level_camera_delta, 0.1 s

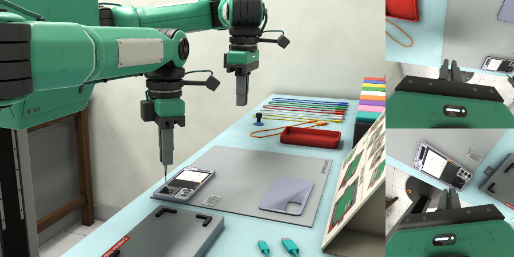R -51 271 787, 0 100 0, 30 0 -95, 8. L 120 205 1019, 0 100 0, -40 0 -92, 8. Base. Camera 337, 0 26 97, 100 0 0

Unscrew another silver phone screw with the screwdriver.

R500499499501560500492 L500501500500500500501 B500500500
